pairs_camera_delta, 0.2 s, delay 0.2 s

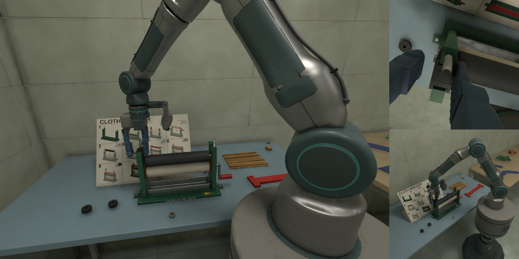R -186 83 665, 3 95 32, 99 -7 13, 39. Base. Camera 481, -2 -94 -33

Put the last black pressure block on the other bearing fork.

position x=+1 y=-44 z=-16 rotation rx=+0.2 ry=+0.4 rz=+0.5
